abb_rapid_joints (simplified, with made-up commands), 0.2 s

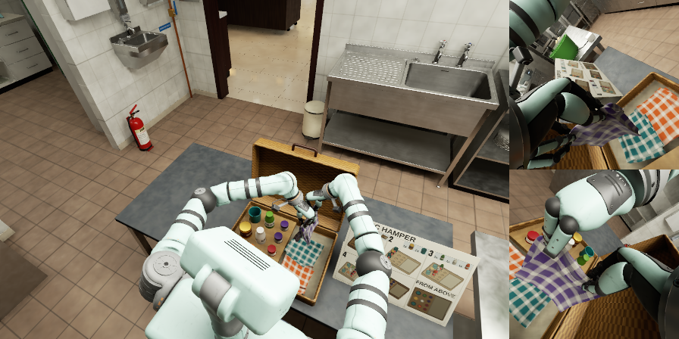R joints 76 19 -44 48 118 -93 -29, 573 -3 1068, 0 0 -100, -2 100 0, 0, tips 13 28 105, 19 41 105, 3 42 106. L joints 73 35 -59 82 118 -77 -13, 491 -3 1070, 0 0 -100, -2 100 0, 0, tips 13 -30 105, 19 -42 105, 3 -42 106. Torso joints 349. Base. Camera -100 -138 1944, 62 36 -70, 46 -89 -5
T_ROB_R: MoveAbsJ [75.6,19.3,-44.1,47.9,118.2,-92.7,-29.2], v10, fine, tool0;
T_ROB_R: g_MoveTo 0.2;
T_ROB_R: Set_thumb [12.9,28.5,105.4];
T_ROB_R: Set_index [18.6,40.9,105.1];
T_ROB_R: Set_middle [3.2,41.8,105.6];
T_ROB_L: MoveAbsJ [72.9,34.7,-58.9,82.2,118.0,-76.6,-12.7], v10, fine, tool0;
T_ROB_L: g_MoveTo 0.0;
T_ROB_L: Set_thumb [12.6,-30.2,105.2];
T_ROB_L: Set_index [19.3,-41.7,105.4];
T_ROB_L: Set_middle [3.0,-42.2,105.8];
Set_torso [348.6];
Set_base [0.0,0.0,0.0];

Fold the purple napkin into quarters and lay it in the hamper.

T_ROB_R: g_MoveTo 0.0;
T_ROB_R: Set_thumb [15.5,53.1,95.4];
T_ROB_R: Set_index [15.5,25.9,98.0];
T_ROB_R: Set_middle [3.9,34.7,102.0];
T_ROB_L: MoveAbsJ [72.9,34.7,-58.9,82.3,117.9,-76.6,-12.6], v10, fine, tool0;
T_ROB_L: Set_thumb [14.8,-54.4,95.2];
T_ROB_L: Set_index [15.5,-27.0,98.6];
T_ROB_L: Set_middle [3.7,-33.8,100.9];
